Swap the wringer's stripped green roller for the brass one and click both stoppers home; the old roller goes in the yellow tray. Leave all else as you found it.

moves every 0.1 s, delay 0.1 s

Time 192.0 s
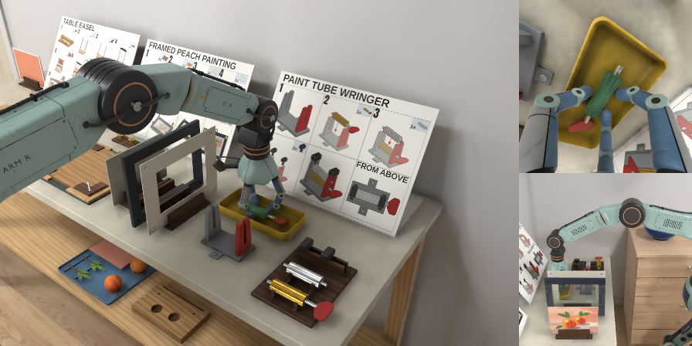C531 R501668489503600502559496581039t500469646i522513645m478514645e446570428

Rt500499500i502501500m498501500
Rt500501499i497499499
Rm503499500
Rm502499500
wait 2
R500491500
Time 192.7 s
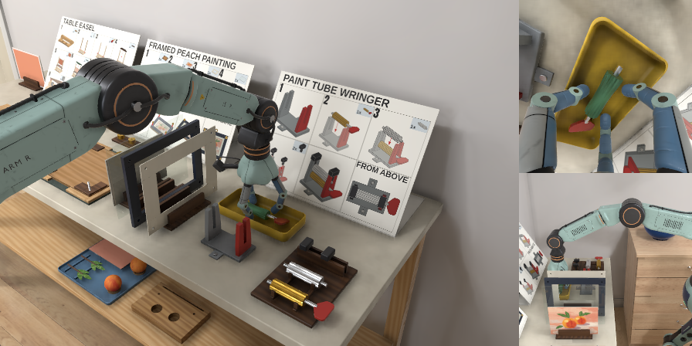C531 R501668489503600502559496581055t500465646i531518646m469518647e446571428

R500480499t500497500i502501500m498501499
R501470494
R503465486m498501500
R507468472501500499500
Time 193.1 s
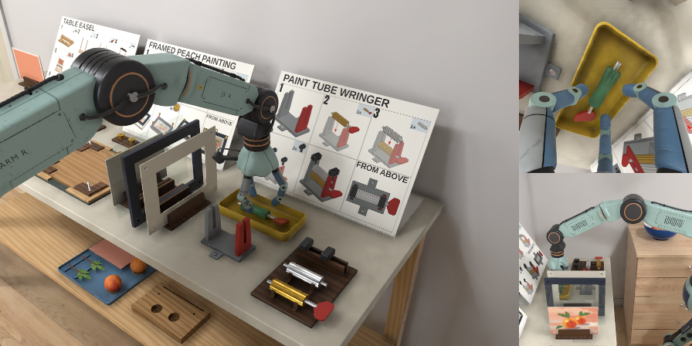C531 R502660488503600502559496581058t500462646i532518646m469518646e445565426

R510476459502500499500
R512485451502500499500
R513491448
R513496449501500499500
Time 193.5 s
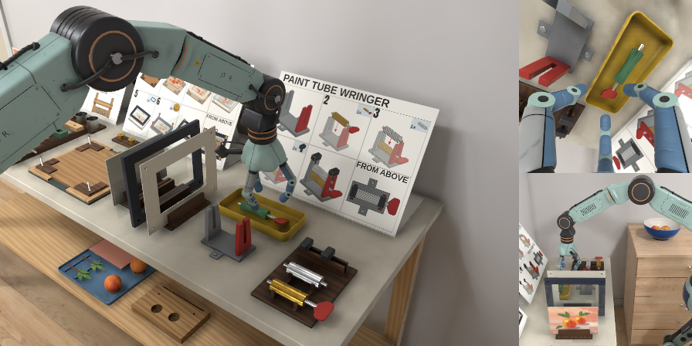C531 R506649472505600505559493581059t500462646i533519646m467519647e445547416

R513499449502500499500
R513502448502500499500
R513504448
R512507449501500499500
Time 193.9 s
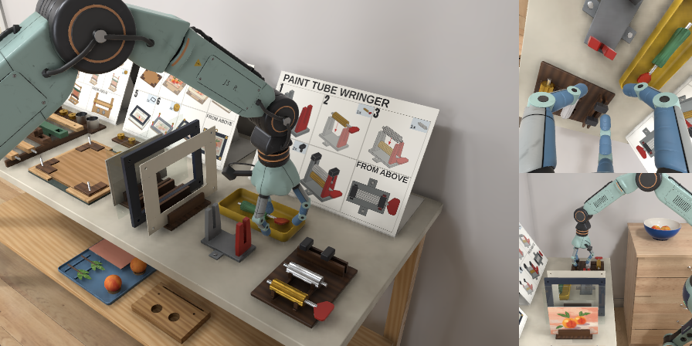C531 R512649449507599508559489580059t500462646i533519646m467519647e447537404

R512509450502500499500
R511511454
R510513461501500499500
R506514476
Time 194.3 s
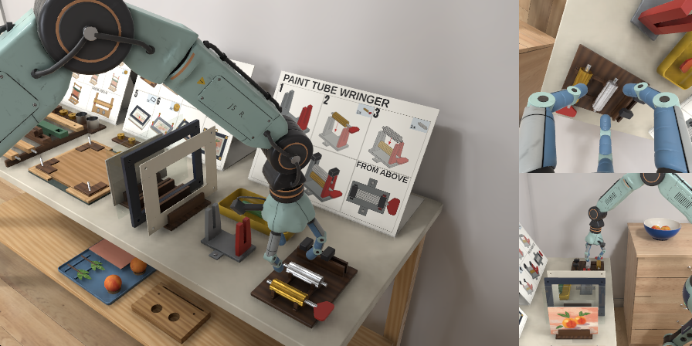C531 R517652427508599511559487580059t500462646i533519646m467519647e450534394

R502514490
R500510497
hold
R500501500
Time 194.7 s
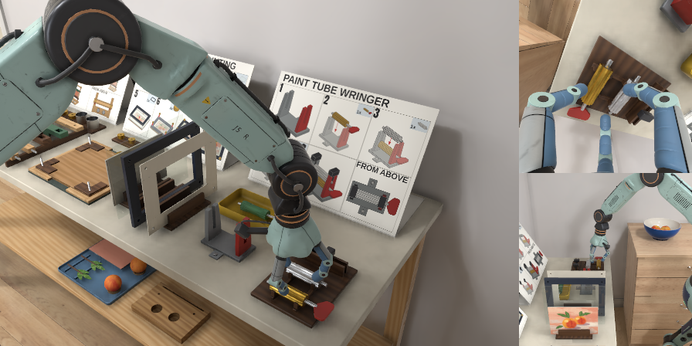C531 R519658420509599512558485580059t500462646i533519646m467519647e453536391

hold
hold
hold
hold
R500507500
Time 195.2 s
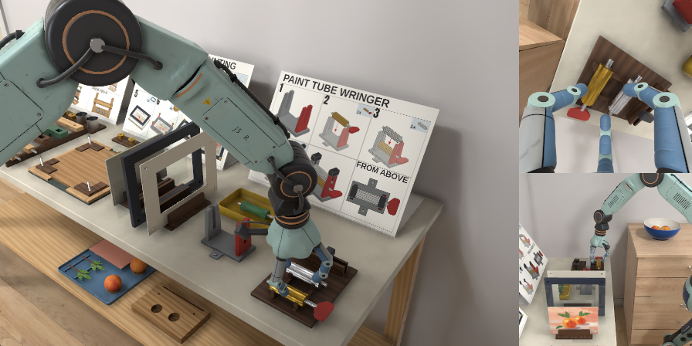C531 R519658420509599512558486580059t500462646i533519646m467519647e453536391

R500514500500501500500
R500515500
R501512500t500505500i495497500m505497500
R500508500t500511500i490494500m510494500
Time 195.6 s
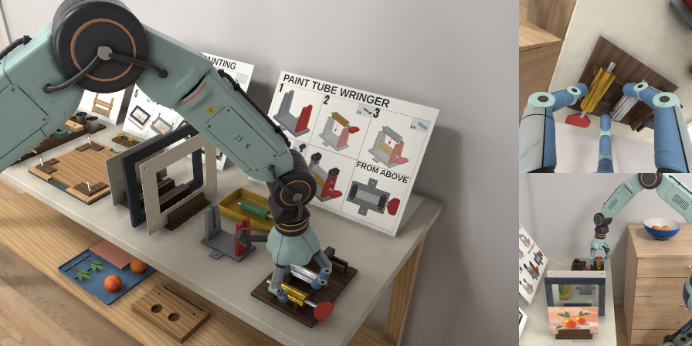C531 R519663420509599511559486579059t500462646i533519646m467519647e455539392

R500504500t500511500i490494500m511494500
R500501500t500497500i490494500m511494500
Ri490494500m511494500
Ri490494500m511494500
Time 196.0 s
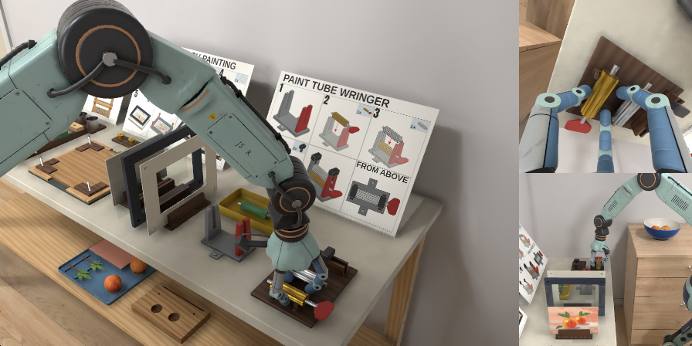C531 R519665420509599511559486579040t500467647i522513646m478513647e456540392

Rt500502500i497498500m501499499
Rt500514497i490495494m510494493
Rt500504500i496498500m505497500
Rt500499500i498499501m501499501
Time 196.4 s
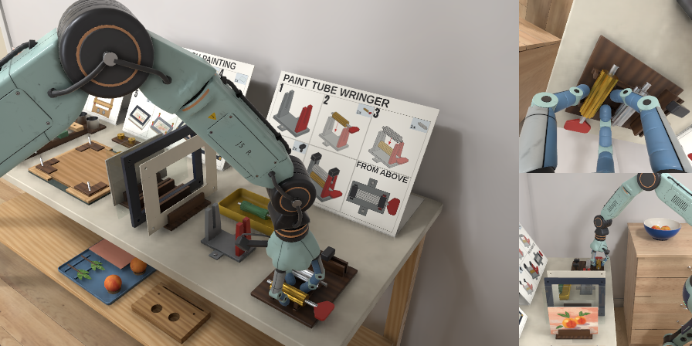C531 R519665420509599511559486579026t500467646i513508645m487507645e456540392

Rm499500503
Rt500499500i497498501m503498501
hold
Ri496497500m505498500
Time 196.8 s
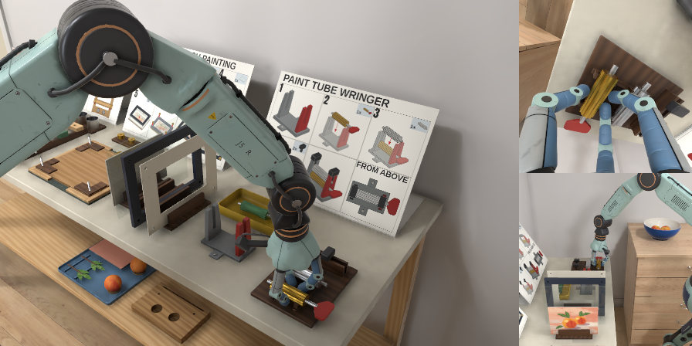C531 R519665420509599511559486579023t500465647i511506647m490506647e456540392

Ri495497500m505497500
Ri495497500
Rt500514495i484491488m516490488
Rt500529488i470483471m531483470
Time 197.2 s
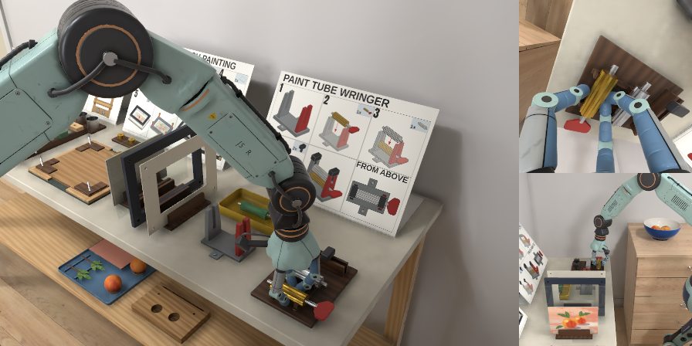C531 R519665420509599511559486579017t500465647i507504648m494504648e456540392

Rt500538480i462479455m539479454
Ri463480458m537480457
Rm537479457
hold
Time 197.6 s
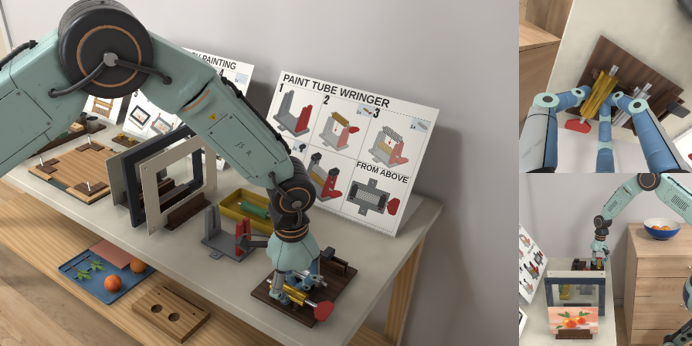C531 R519665420509599511559486579011t500468646i505502645m496502645e456540392

hold
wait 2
R500498500
hold
hold
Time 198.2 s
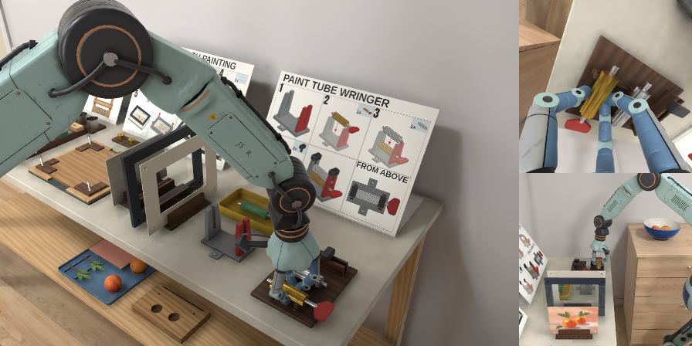C531 R519665420509599512559485579011t500468645i505502645m496502645e456540392

hold
R500490500
R498479502
R491471511
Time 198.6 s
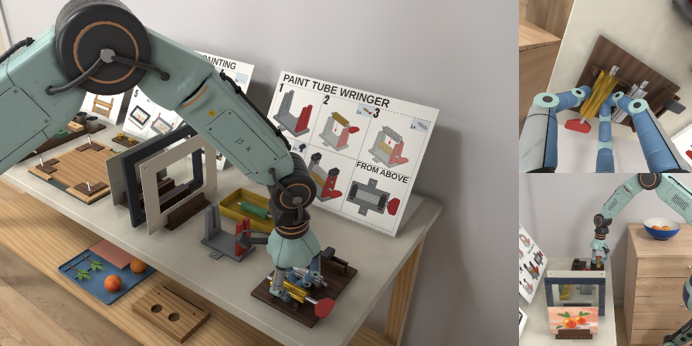C531 R519662420509599512559485579011t500468645i505502645m496502645e455539392

R484467521
R476469531
R472475537
R470481540
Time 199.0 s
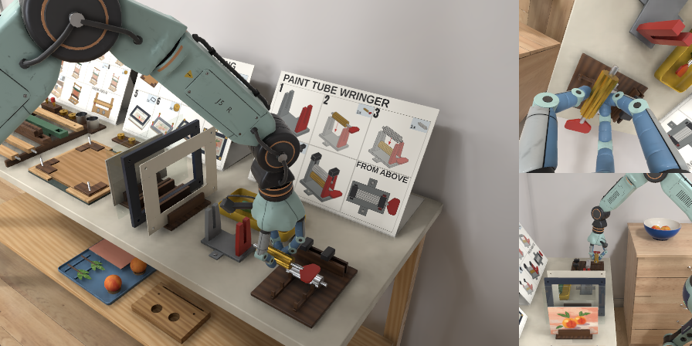C531 R512650429509599512559485579011t500469645i505502645m496502645e447530394

R469484541500500500500
R468487542
R469489542
R471494539
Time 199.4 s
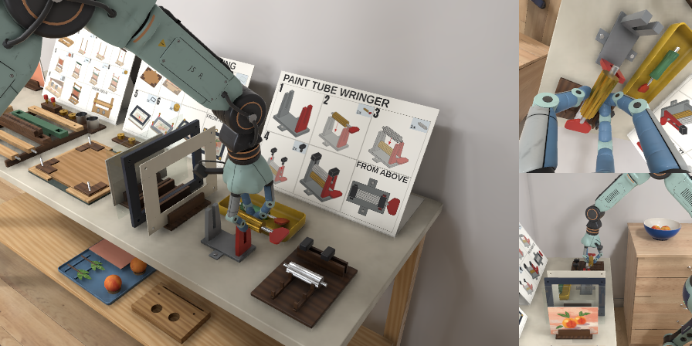C531 R499643447510599511559485579011t500469645i505502645m496502645e438525401

R475498534500500500500
R484504521
R492508510
R498507503
